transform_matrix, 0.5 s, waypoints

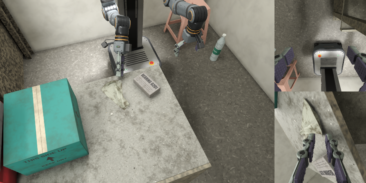R 609 -267 823, 67 -29 -68, -53 46 -71, 22. L 597 96 829, 0 0 -100, 0 -100 0, 106. Camera 1212 -388 1590, -52 18 -84, 32 95 1
right matrix: -0.522 -0.527 0.670 0.609 -0.838 0.465 -0.287 -0.267 -0.160 -0.711 -0.684 0.823; gripper: 0.022
left matrix: 1.000 0.000 -0.002 0.597 0.000 -1.000 0.002 0.096 -0.002 -0.002 -1.000 0.829; gripper: 0.106

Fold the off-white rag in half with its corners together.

right matrix: -0.423 -0.583 0.694 0.613 -0.906 0.273 -0.323 -0.265 -0.001 -0.766 -0.643 0.813
left matrix: 1.000 0.000 -0.001 0.597 0.000 -1.000 0.001 0.096 -0.001 -0.001 -1.000 0.828
